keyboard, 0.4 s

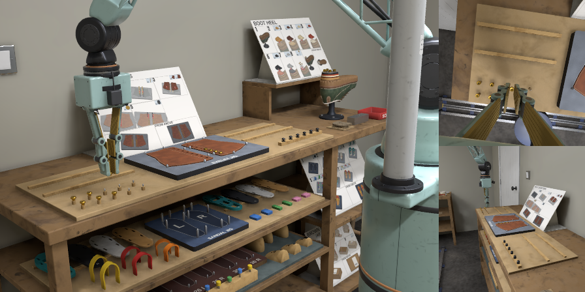R -299 391 1289, 0 100 0, 72 0 70, 12. Camera 477, -1 26 97, 100 2 0

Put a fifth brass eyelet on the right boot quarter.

> d50 r18 w75 x6
